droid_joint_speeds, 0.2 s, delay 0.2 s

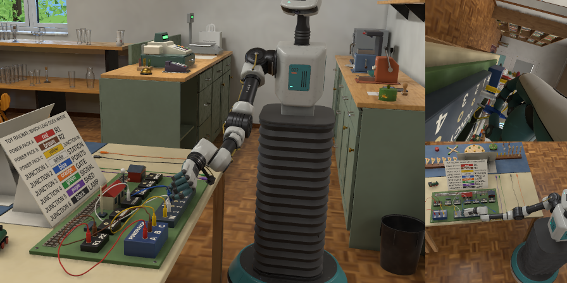R joints 48 6 40 -29 -17 -37, 760 -375 834, 51 -73 -44, 82 57 0, 0, tips 19 35 106, 20 56 108, 6 45 62, -10 44 55, -22 42 51. Torso joints 294. Base. Camera 2184 29 1416, -95 -18 -26, -19 98 2

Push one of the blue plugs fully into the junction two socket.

[0.00, 0.00, 0.01, 0.02, -0.01, -0.02, 1.00, 0.000, 0.000, 0.000, 0.000, 0.000, 0.000, 0.000, 0.000, 0.000, 0.000, 0.000, 0.000, 0.000, 0.000, 0.000, 0.000, 0.000, 0.000, 0.00]
